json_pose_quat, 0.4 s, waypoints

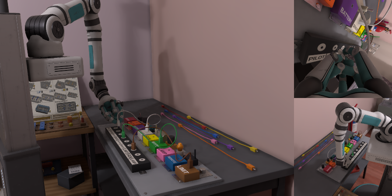R 352 12 86, 1 -78 -63, -58 -52 63, 15, tips 0 11 130, 12 -5 146, -13 -19 86, -8 10 146, 14 8 112. Base. Camera -225 -1129 445, 54 82 -19, 83 -56 -4
{"arm": {"position": [0.352, 0.012, 0.086], "rotation": [0.407, 0.860, -0.275, 0.135], "gripper": 0.015, "thumb": [0.000, 0.011, 0.130], "index": [0.012, -0.005, 0.146], "middle": [-0.013, -0.019, 0.086], "ring": [-0.008, 0.010, 0.146], "little": [0.014, 0.008, 0.112]}, "base": [0.000, 0.000, 0.000]}

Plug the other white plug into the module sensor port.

{"arm": {"position": [0.351, 0.014, 0.078], "rotation": [0.406, 0.855, -0.283, 0.154], "gripper": 0.013, "thumb": [0.000, 0.018, 0.123], "index": [0.004, -0.001, 0.141], "middle": [-0.013, -0.017, 0.093], "ring": [0.000, 0.004, 0.141], "little": [0.019, 0.006, 0.103]}}
